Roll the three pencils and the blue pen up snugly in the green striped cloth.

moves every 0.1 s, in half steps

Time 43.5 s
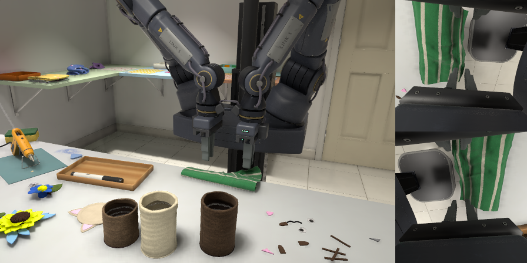C519 R509589445500600500460500408020e456477469 L536589433500600500540500592016e575463436

hold
R502500501
hold
hold
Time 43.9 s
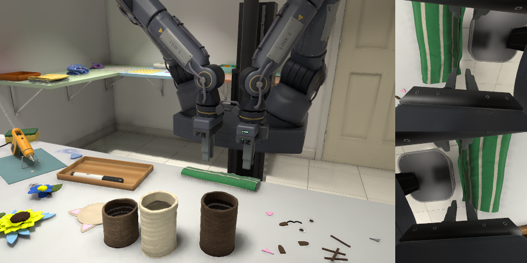C519 R509589445500600500460500408020e457477468 L536589433500600500540500592020e575463436

hold
R500494500 L500494500
R497490498 L498490499
R496486492 L498486493
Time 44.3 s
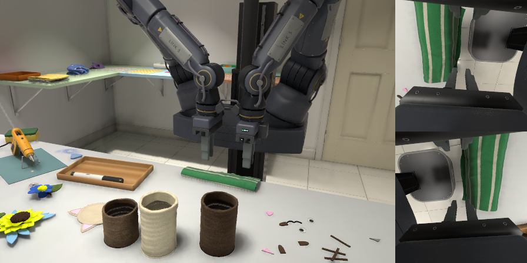C519 R508588444500600500460500408020e456477469 L536588432500600500540500592020e576462437

R492484487500500500479 L495484486500500500480
R486488475 L490488473
R478496462 L486496458
R472500450e480522493 L483500445
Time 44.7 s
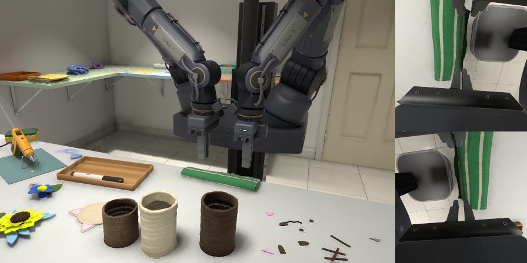C519 R505586437500600500460500408005e454477470 L533586425500600500540500592000e578463435

R470500446e479524492 L481502441
R471500449 L481500444
R473500455 L484500451
R483500473 L490500470
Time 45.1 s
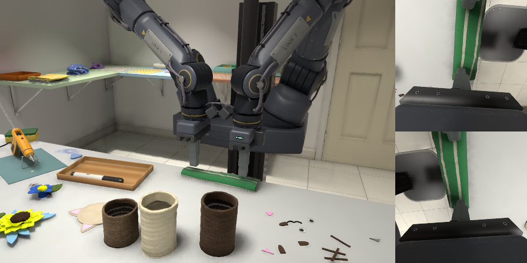C519 R498586427500600500460500408000e450482468 L529587413500600500540500592000e577467430

R493500490 L495500489
L500498497
hold
hold
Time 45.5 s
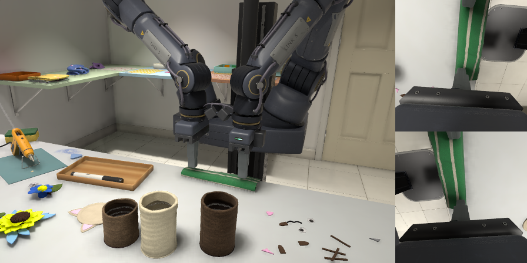C519 R498587426500600500460500408000e450482468 L529587412500600500540500592000e577468429

hold
hold
hold
hold
R502504501 L500504503
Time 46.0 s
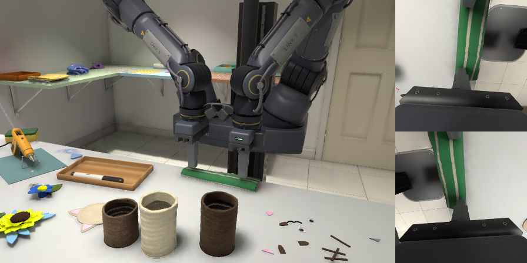C519 R498587426500600500460500408000e450482468 L529587412500600500540500592000e577468429

R502512504 L500510503
R502522504 L500520503
R502524504 L500524503
R502518501 L502518501
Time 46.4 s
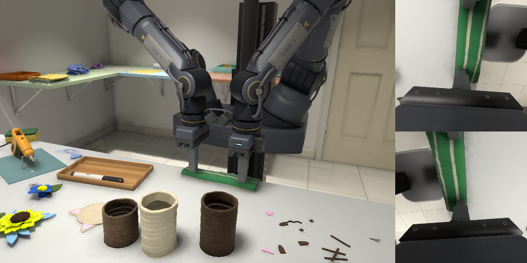C519 R498590426500600500460500408000e451484466 L529590412500600500540500592000e575470427

R498508499 L500508497
R495500489 L495502489
R490500480 L491500481
R489500475 L489500475
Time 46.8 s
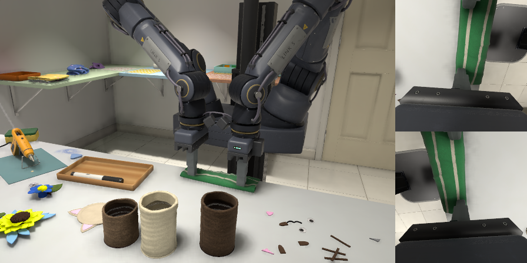C519 R497592424500600500460500408000e450486465 L528591410500600500540500592000e574471426

R487500473 L487502473
R489500475 L487502473
R489502477 L489500477
R493498485 L493496485
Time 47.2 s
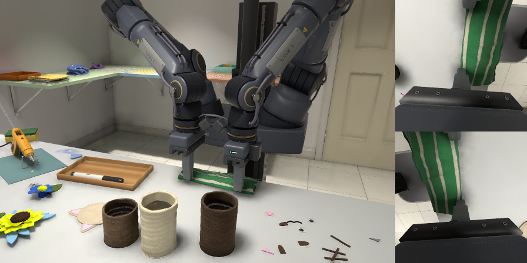C519 R495592418500600500460500408000e450488464 L525592404500600500540500592000e573474424

R498492496 L499492494
R502478504 L502480504
R505468511 L505470511
R509474522 L509474522
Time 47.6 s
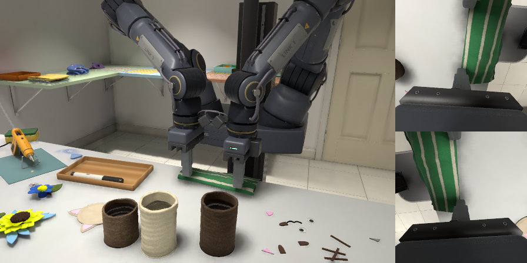C519 R495589418500600500460500408000e450486466 L525589404500600500540500592000e575472425

R513488529e498490509 L513488529
R511496523 L509496522
R505500511 L503498510
hold
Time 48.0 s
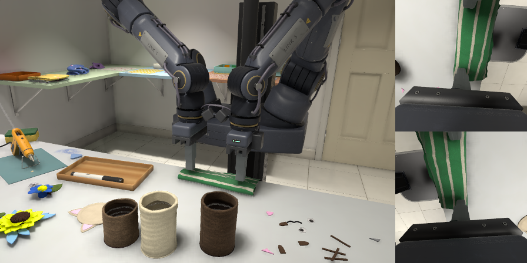C519 R497587422500600500460500408000e450484467 L527587408500600500540500592000e576470427

L500500503
hold
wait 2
R500504503 L502504501
R502512504 L500510500
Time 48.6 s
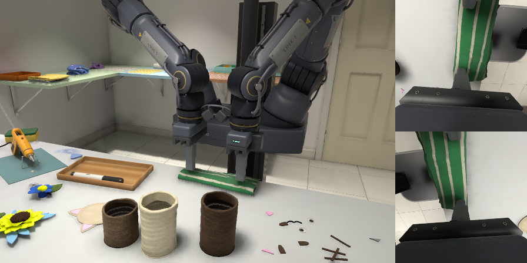C519 R497587422500600500460500408000e450484467 L527587408500600500540500592000e576470427

R502520504 L500518500
R500524503 L500522500
R500516500 L500516500
R497508498 L498508496
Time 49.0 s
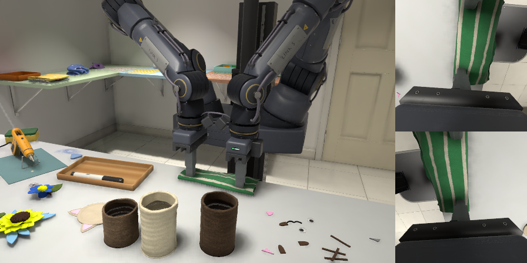C519 R497591423500600500460500408000e450486465 L527591408500600500540500592000e574472425

R494502488 L495502489
R490500480 L491500481
R489500475 L489498475
R489500475 L488500472
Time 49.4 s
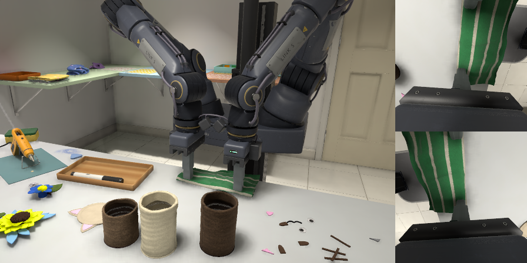C519 R495592419500600500460500408000e450488464 L525591404500600500540500592000e574474424

R491500478 L491500478
R493498485 L493500485
R496490492 L496490492
R500482500 L500480500
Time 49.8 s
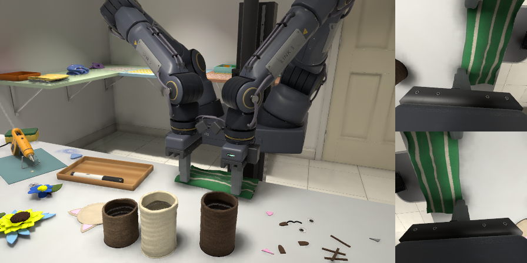C519 R493591415500600500460500408000e449489463 L524591400500600500540500592000e573475422

R505474511 L505476511
R509476519 L507478520
R509484522 L509486522
R510494520 L509494519
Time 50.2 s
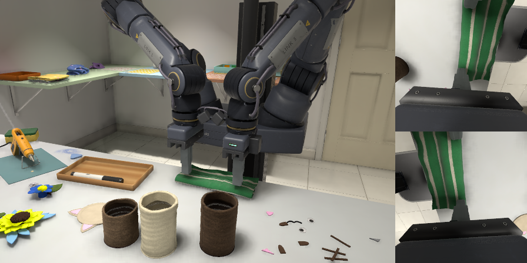C519 R494587417500600500460500408000e450485466 L525587402500600500540500592000e575472425

R506498512 L506498512
hold
hold
hold
R500506503 L502504504
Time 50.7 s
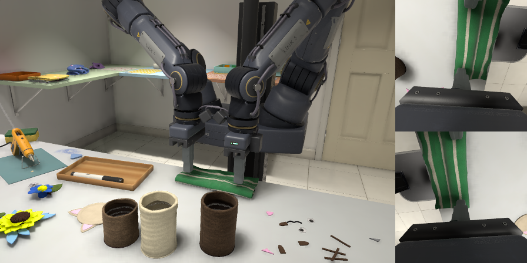C519 R495586419500600500460500408000e450484466 L526586404500600500540500592000e576471426

R502512504 L501512508
R502520507e497516490 L503520510
R502524507 L503522510
R500518503 L502516507
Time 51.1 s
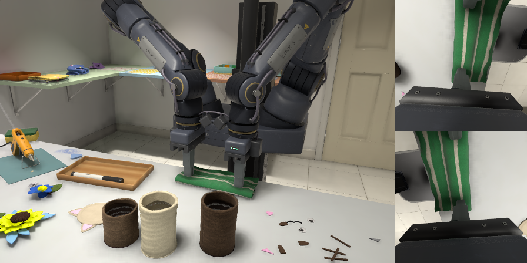C519 R495591420500600500460500408000e450487465 L526590406500600500540500592000e574472425

R500508497 L500508500
R494502488 L497502488
R490502480 L491502478
R489502475 L489502475
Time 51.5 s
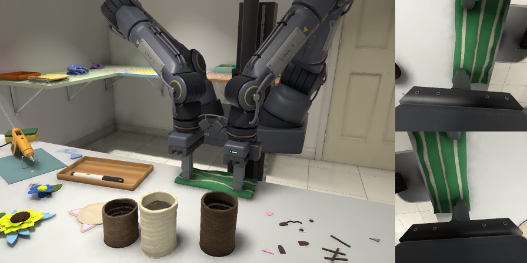C519 R494591418500600500460500408000e449488464 L525591404500600500540500592000e573474423

R487502473 L489502475
R488502479 L489500477
R492500484 L493498482
R496492492 L496490492
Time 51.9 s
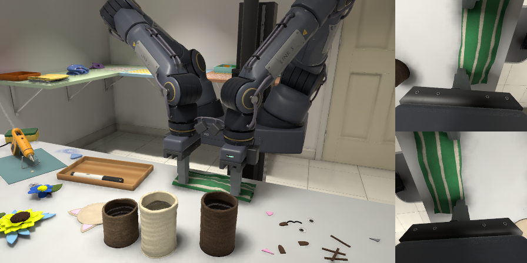C519 R492592412500600500460500408000e449490462 L523591399500600500540500592000e573476422

R500482500 L500482500
R503474510 L503476510
R507474518 L507476518
R511484523 L509484522
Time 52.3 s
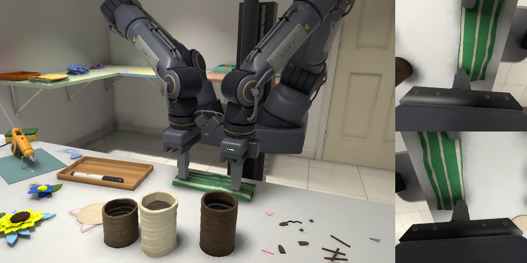C519 R492588413500600500460500408000e449487465 L523588399500600500540500592000e575473424

R510494520 L509494522
R505500514
L504500505
R500498503
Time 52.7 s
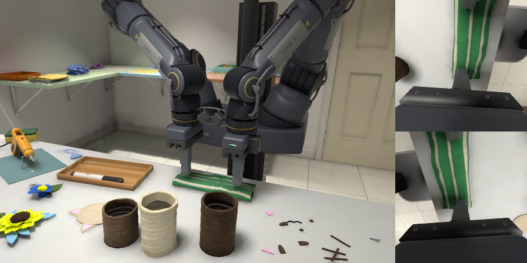C519 R494587417500600500460500408000e450486466 L525587402500600500540500592000e575472425

R502498501
hold
hold
R500504500 L499504502
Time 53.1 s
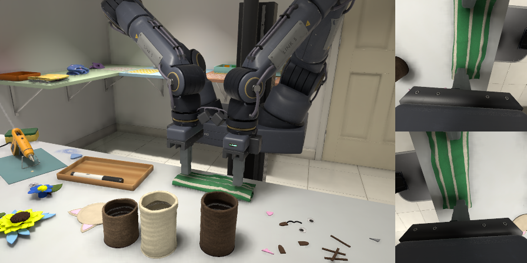C519 R494587417500600500460500408000e450486466 L525587403500600500540500592000e575472425

R498512499 L498510499
R498520499 L498518499
R498524499 L500522500
R500516497 L500516500
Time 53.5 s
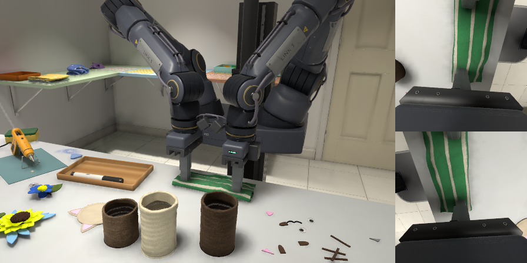C519 R494591416500600500460500408000e450488464 L525590402500600500540500592000e574474423

R498506496 L498508496
R495502489 L494502488
R491502481e494518491 L491500481
R489502475 L489502475
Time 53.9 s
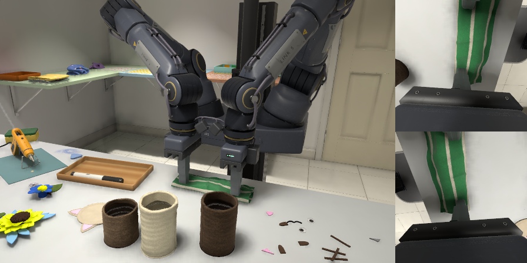C519 R492591413500600500460500408000e449490463 L523591399500600500540500592000e573476422

R487502473 L487500473
R488500479 L491500478
R492498484 L493498485
R496490492 L498490493
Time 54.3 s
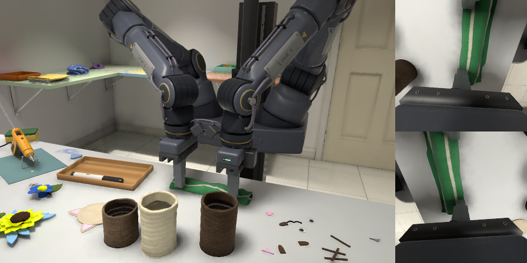C519 R490592408500600500460500408000e449492461 L521591394500600500540500592000e572478420

R500480500 L500480500
R505474511 L505476511
R509476519 L509476519
R509486522 L509486522
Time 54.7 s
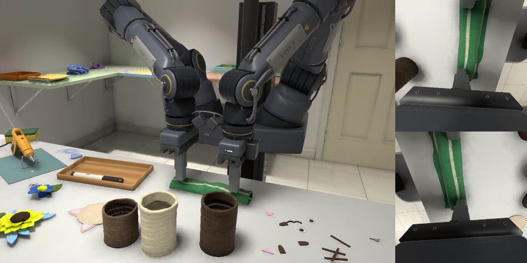C519 R491587410500600500460500408000e449489463 L522587396500600500540500592000e574475422

R507494520 L507494520
R505498514
L502498504
hold
hold
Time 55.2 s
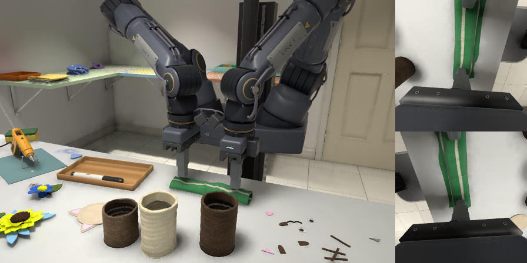C519 R492587412500600500460500408000e449488464 L523587398500600500540500592000e574474423

R502506501 L502504504
R502512501 L502512504
R500520500 L502520504
R500524500 L500524503
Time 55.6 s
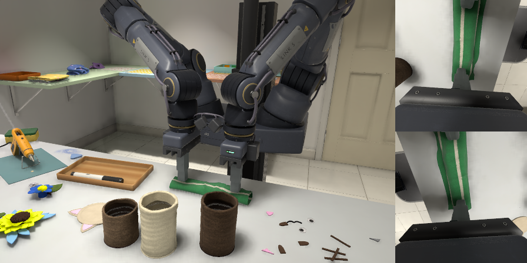C519 R492590412500600500460500408000e449489463 L523590399500600500540500592000e574475423

R500518500 L500516500
R498508496 L498506496
R495502489 L495502489
R491502481 L491500481
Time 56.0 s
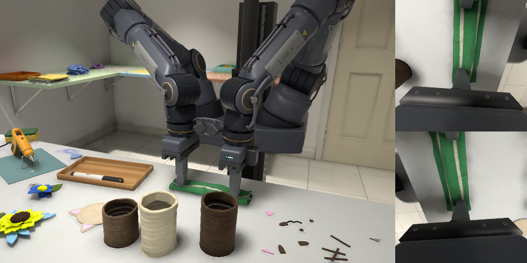C519 R491591410500600500460500408000e449491462 L522591397500600500540500592000e572477421

R488502476 L488500476
R488500476 L489500475
R492500484 L493500482
R496496492 L496496492
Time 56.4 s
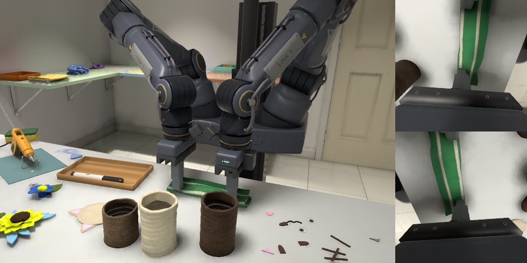C519 R489592406500600500460500408000e450493460 L520591392500600500540500592000e571479419

R498484499 L498484499
R500472503e497492508 L500472503
R506474512e496490509 L506474512
R509484522e497488510 L511484523
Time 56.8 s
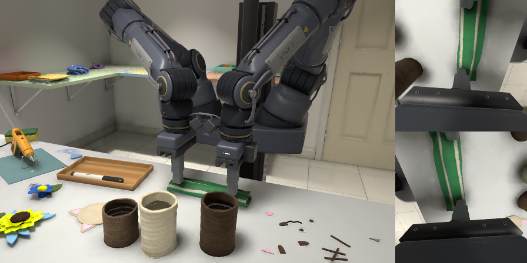C519 R490587407500600500460500408000e449491462 L521587394500600500540500592000e573477421

R509492519e500490507 L507492520
R506496512e500496503 L505498511
L504500505
hold
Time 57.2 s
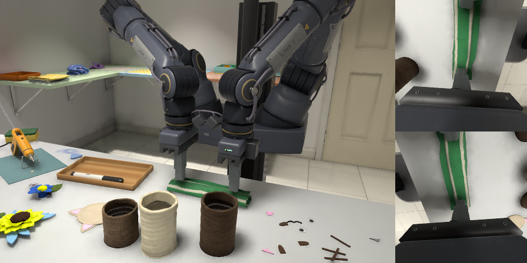C519 R491587409500600500460500408000e449489463 L522587396500600500540500592000e574475422

R500500503
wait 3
R500504503 L499504502
R500510503 L499510502
R500518503 L500518500
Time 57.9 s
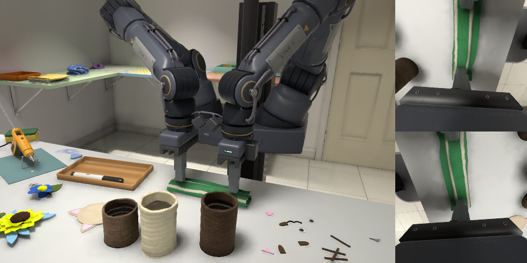C519 R491588409500600500460500408000e449490463 L522588396500600500540500592000e573476422

R500522503 L502522501
R500518500 L502516501
R500508497 L500508497
R495502489 L494502488
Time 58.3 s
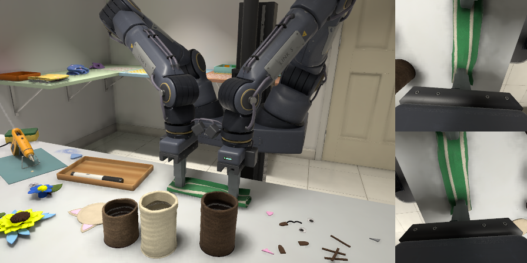C519 R490591409500600500460500408000e449492461 L522591395500600500540500592000e572478420

R490502480 L490500480
R487500473 L489500475
R489500475 L489500475
R491500481 L491500481
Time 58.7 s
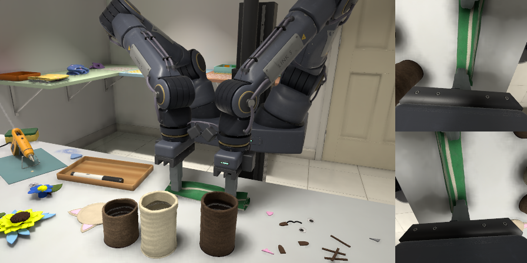C519 R489592404500600500460500408000e449494460 L520591391500600500540500592000e571480418

R494496488 L494496488
R496484495 L498484496
R500470500 L500470500
R506466512 L505466511
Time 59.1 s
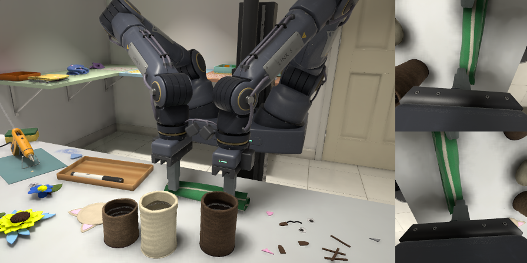C519 R487590402500600500460500408000e450493460 L519589388500600500540500592000e571480419

R510472520 L509474522
R509484522 L509486522
R507494518 L507494518
hold
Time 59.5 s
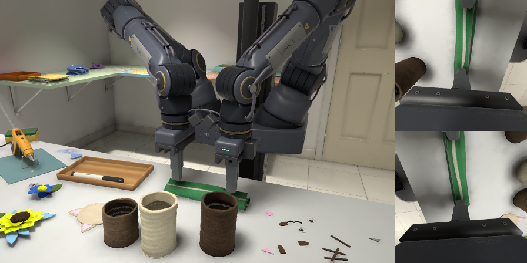C519 R489585405500600500460500408000e450490463 L520585392500600500540500592000e573476421

hold
R502498501
hold
hold
hold
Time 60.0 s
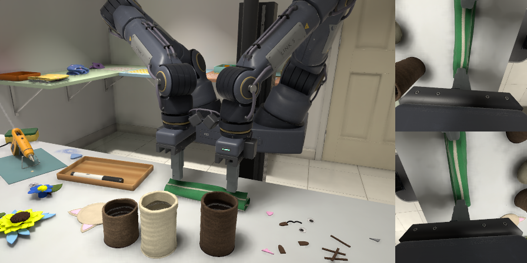C519 R489585406500600500460500408000e450489463 L520585392500600500540500592000e573476421

R500490503 L500490503
R499478504500500500540e494496508 L502478504500500500540
R496460512500500500540e491484518 L512460507500500500540
R492448524500500500540e490472530 L523448512500500500540
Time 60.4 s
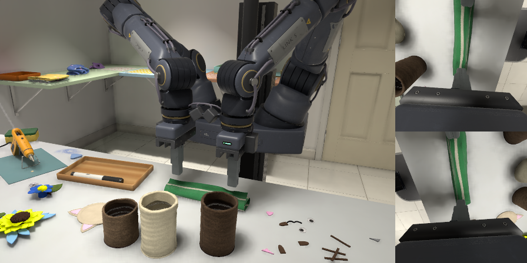C519 R489581407500600500460500408000e449487465 L521581393500600500540500592006e576474424

R486448542500500500540e485462544 L540448520500500500540
R480456557500500500540e481460553 L554454525500500500540
R479458566500500500540e481458560 L562458528500500500540
R479458569500500500540e483460567 L565460530500500500531
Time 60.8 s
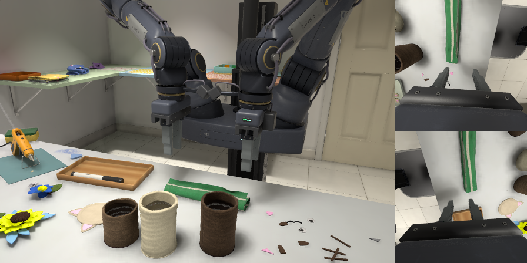C519 R486571416500600500460500408036e445478477 L530571397500600500540500592056e586465432

R478460568500500500537e488462568 L565460530
R479464562e491466563 L560464527
R485472548 L545470520
R489482532 L529480514
